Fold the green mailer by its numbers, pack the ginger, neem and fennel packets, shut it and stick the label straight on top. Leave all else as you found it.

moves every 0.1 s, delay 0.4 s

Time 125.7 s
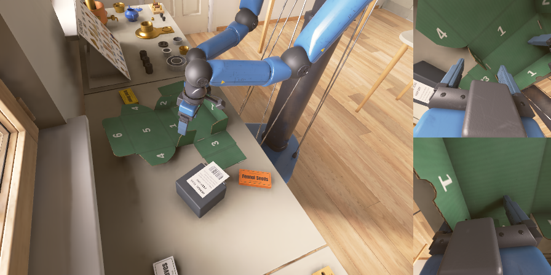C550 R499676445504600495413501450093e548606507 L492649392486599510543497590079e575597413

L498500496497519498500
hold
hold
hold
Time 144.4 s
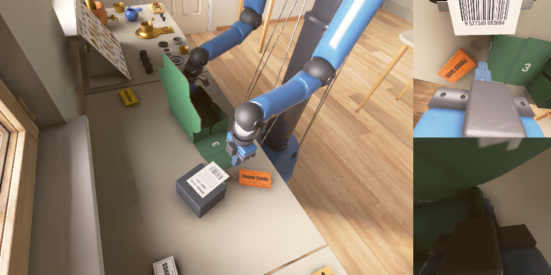C550 R475673443457587475449500586014e554607514 L536667364500600500449500586000e598604413

hold
L495509497500506500500
L492517494500510500500
L493519495500507500500
L497518498
L499514500
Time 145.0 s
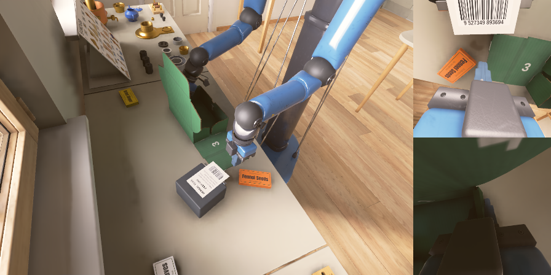C550 R475673443457587475449500586014e554607514 L536667364500600500449500586000e598604413

L499510501
L498507502
L496504504
L495503505
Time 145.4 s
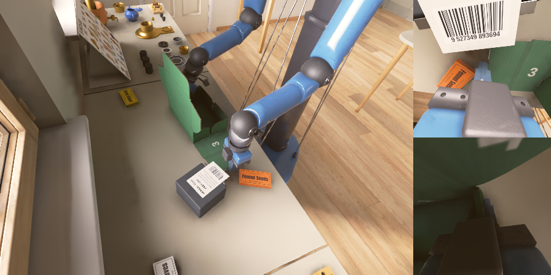C550 R475673443457587475449500586014e554607514 L534675362500600500458500591000e595603411

L496503505
L497503504501500500500
L497503504
L497503504500500503500
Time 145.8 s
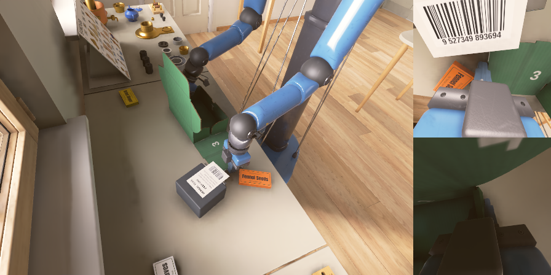C550 R475673443457587475449500586014e554607514 L533677363500600499458501591000e595603411

L497502504498500506500
L497501504496500508500
L497501504495500510500
L497500504495499511500
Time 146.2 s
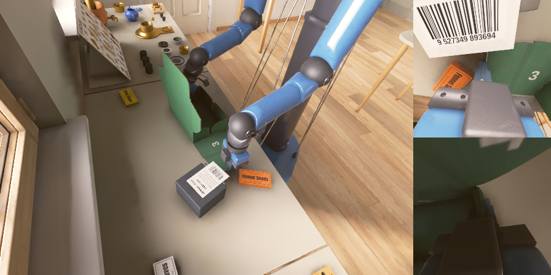C550 R475673443457587475449500586014e554607514 L533677364500600499458501591000e595603411

L497500504496498511500
L497501504498495508500
L497502504502491504500
L497502504505489503500
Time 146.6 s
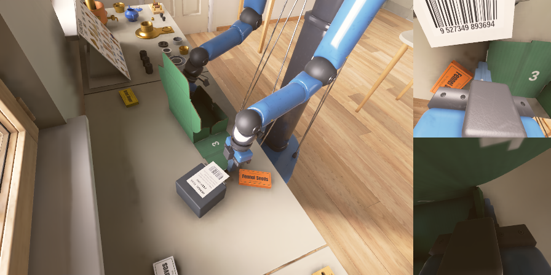C550 R475673443457587475449500586014e554607514 L533677364490599492458503591000e601605416

L498501503507490503500
L498499503513494501500
L498497504519499500500
L497493504521504503500
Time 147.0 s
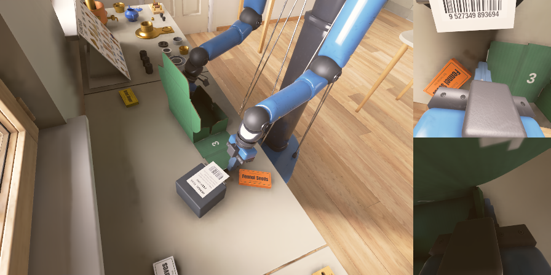C550 R475673443458587475449500586014e554607514 L533676364480597487450501586000e606606420

L496489505522507506500
L495482506519507507500
L494476507515505507500
L493472511510503507500
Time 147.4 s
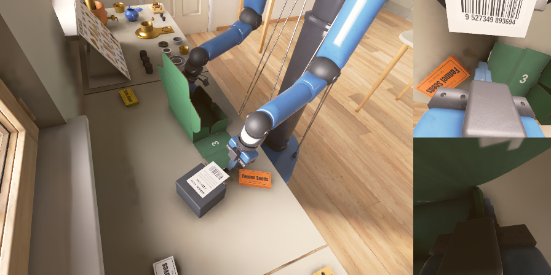C550 R475673444458587475449500586014e554607514 L533676365479598502442486580000e603606416

L492469514505500505500
L490469519500499502500
L487469524497499500500
L485472528495499498500
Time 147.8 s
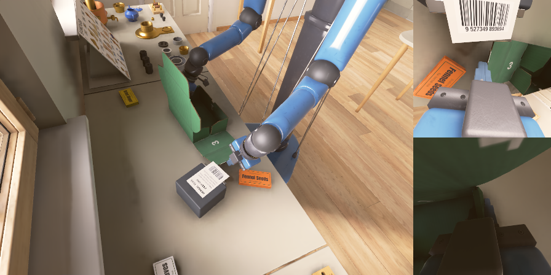C550 R474673444458587475449500586014e554607514 L531668367472591530452459578000e599604409

L483475531492500497500
L481479534490500495500
L480484534488500493500
L483492533486500491500
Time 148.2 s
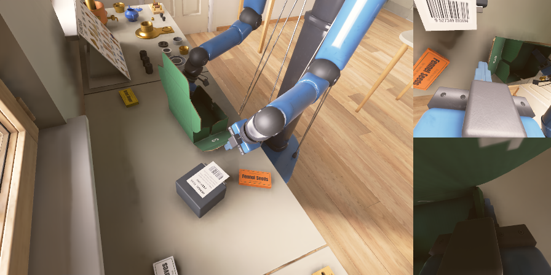C550 R475673443458587475449500586014e554607514 L527654375467589531454456577000e602605413

L486498529486500492500
L491500517492500495500
hold
hold
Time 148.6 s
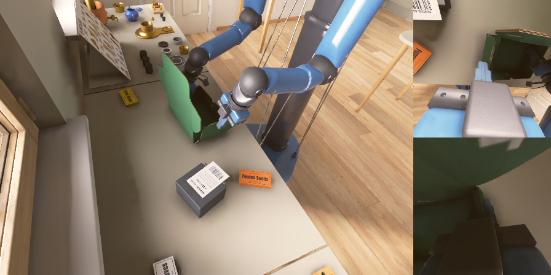C550 R475673443458587475449500586014e554607514 L520644389474595516451473583000e602606419

hold
hold
L498501500500500500540
L498501500500500500540
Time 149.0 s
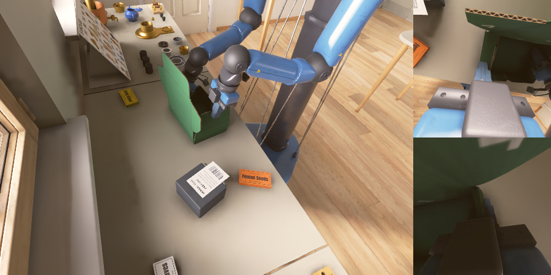C550 R475673443458587475449500586014e554607514 L516643397482598503449488585000e599606421

L499501499500500500540
L499501499500500500540
L499500499500500500540
L499500500500500500534
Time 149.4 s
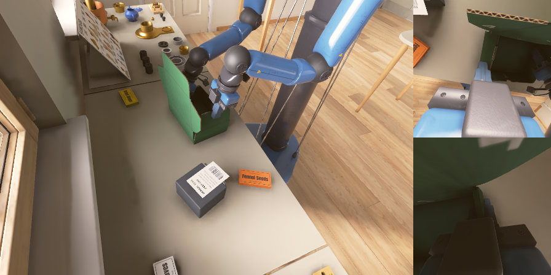C550 R475673443458587475449500586014e554607514 L516643397482598503449488585000e599606421

hold
hold
L498502500
L496509505
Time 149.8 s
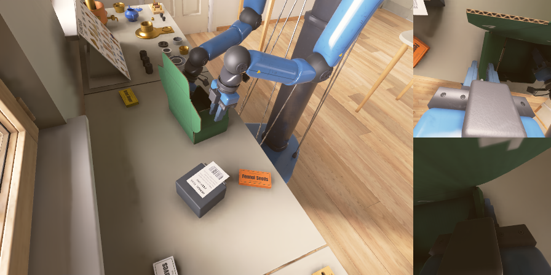C550 R475673443458587475449500586014e554607514 L516644397482598503449488585031e599606421

L493516510
L491522512500500499500
L490523510498499499500
L490522506496499501500
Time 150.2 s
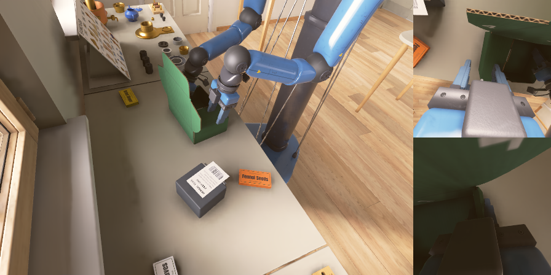C550 R475673443458587475449500586014e554607514 L516644397482598503449488585050e600606421

L490521503495500503500
L491519500494500504500
L491516498495499505500
L491515498497499508500
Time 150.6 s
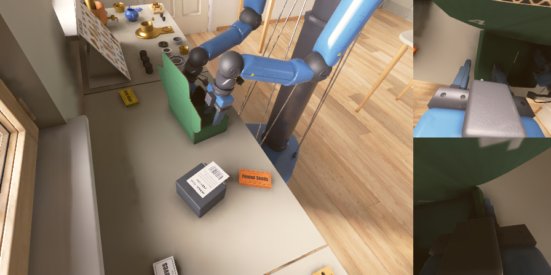C550 R475673443458587475449500586014e554607514 L513651402482598502449489585050e599606422

L489515498499499510500
L489515497496499508500
L490514495491499506500
L491514494489499504500
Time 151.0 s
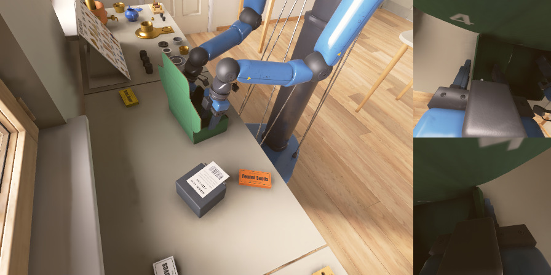C550 R475673443458587475449500586014e554607514 L509659403477597495449492586050e600606424

L492514492487499502500
L494512490486500500500
L497510489486500497500
L499506493491500497500
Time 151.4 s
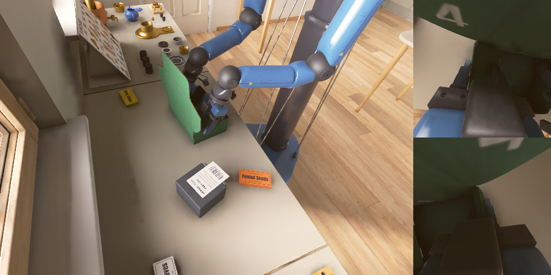C550 R475673443458587475449500586014e554607514 L505665402465593488449492586050e603606425

L499502497496500499500
hold
hold
L501502496500500500460
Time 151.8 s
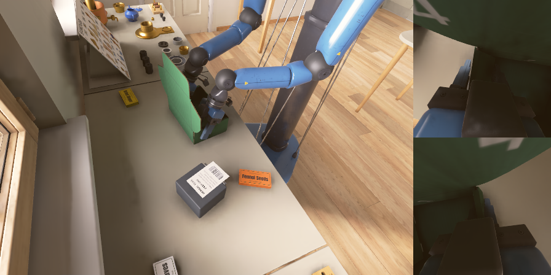C550 R475673443458587475449500586014e554607514 L503670398465588469449509585050e602606425

L502503494
L502503494
L502502495
hold
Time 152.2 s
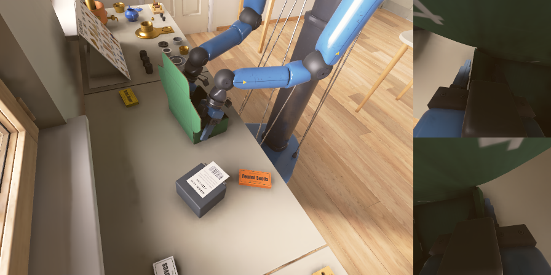C550 R475673443458587475449500586014e554607514 L503670398465588466449512585050e601606426

L501504498
hold
hold
L499502500500499499500
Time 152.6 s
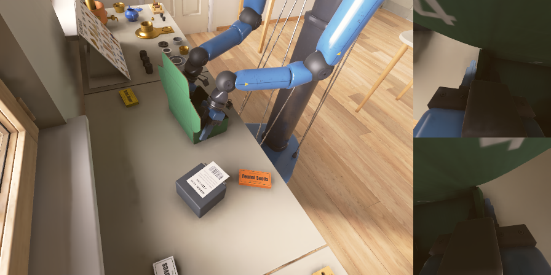C550 R474673443458587475449500586014e554607514 L504670396464588468449510585021e603606425

L498502501502499500490
L498502501503500501500
L498502501503500502500
L498502501503500502500
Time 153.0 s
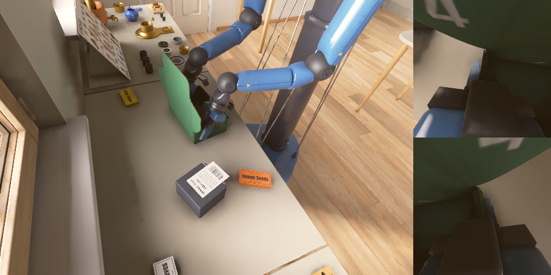C550 R474673443458587475449500586014e554607514 L504671395464588469449510586015e603606425

L498502501503500502504
L498502500502500501500
hold
hold
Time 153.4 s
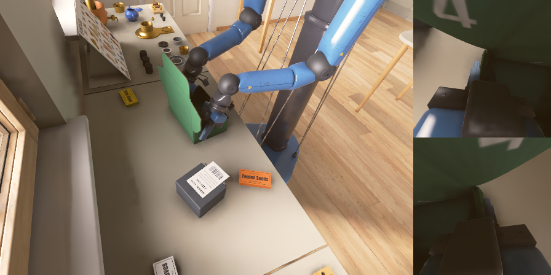C550 R474673444458587475449500586014e554607514 L504671396461588474449503586013e604606425

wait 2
L497507500500500501508
L497512499499500502500
L496516499499500502508
L496518499499500503500
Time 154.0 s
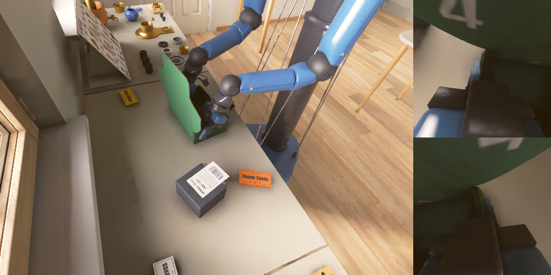C550 R474673444458587475449500586014e554607514 L504671396460588476449500586013e605606425

L496516498498500504500
L496516498498500504500
hold
hold
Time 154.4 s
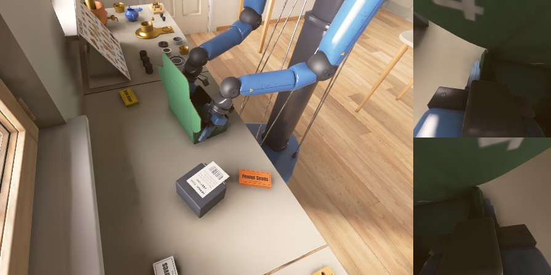C550 R474673444458587475449500586014e554607514 L503673395457587474449501586014e605606425

hold
R500506499499501501540 L497515498499500502540
R500505499499501501540 L497514498499500502540
R500504499500500501540 L497513498499500503540
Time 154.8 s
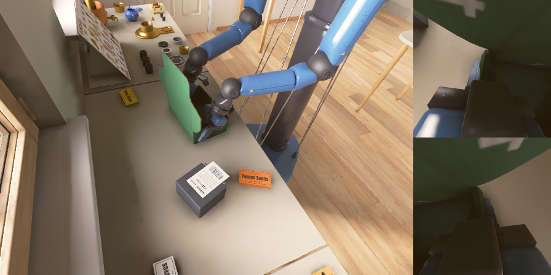C550 R474673443458587475449500586014e553607513 L503673395456585473448500586014e605606425

R500500499500500501540 L497509498498500503540
R500485499499500501540 L497493498498500502540
R500469499499501501540 L497474498
R500458500500501501536 L498457499
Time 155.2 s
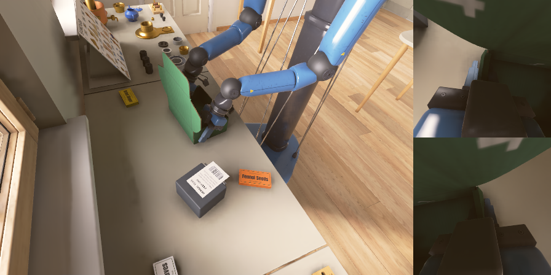C550 R474673444458587475449500586014e554607513 L503673395456586474449500586028e605607425

R504456504500500500500 L504452503499500501500
R514462514501499497500 L516458510502500497500
R524472524503499495500 L530469518504500493500
R532483531505500493500 L540480525506500490500
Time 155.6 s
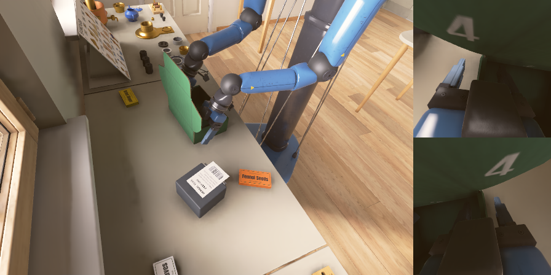C550 R474664443457587475450500586061e555607515 L502666395455585473449500586075e606607425

R534491532505499492500 L543489527507500489500
R522496521503499495500 L528496518504500493500
R508500508 L510500507
R500502501501500499500
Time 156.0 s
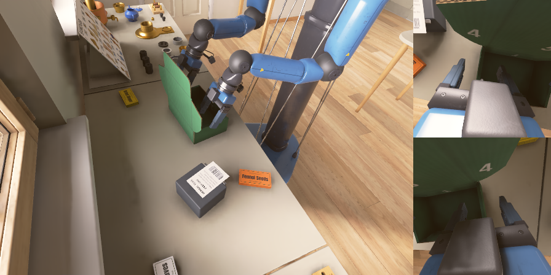C550 R482649451462590477449500586076e559607519 L511649400460589476449500586075e612607426

R499502499
hold
hold
hold
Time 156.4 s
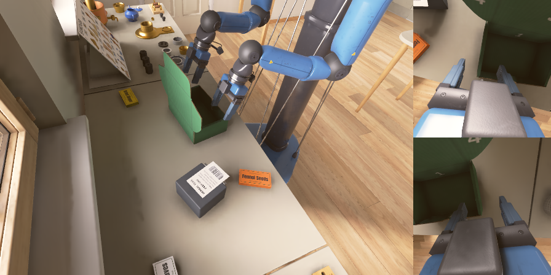C550 R490647458468592480448500586076e565607525 L521647406467592480449500586075e618607427

R501500501 L501500501
R502499502 L501499501
L501499501
hold
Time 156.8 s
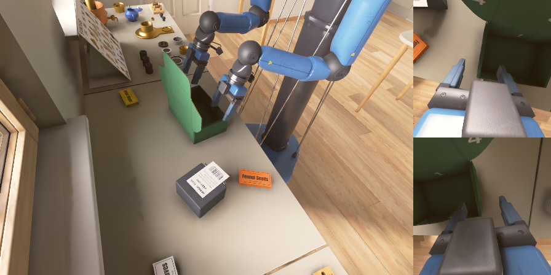C550 R490647458468593481448500586076e564607524 L521647406468593481449500586075e618607427

hold
B500501501
B501500509
B501500525
B502499542
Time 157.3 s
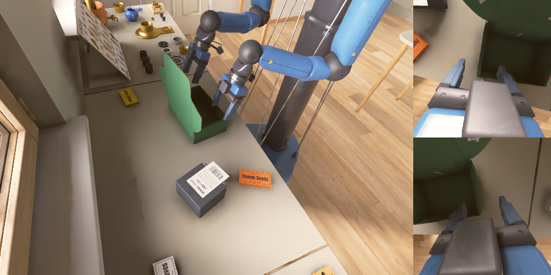C550 R490647458468593481448500586076e565607525 L521647407468593481449500586075e618607427

B503499554
B504499559
B503499556
B502499547
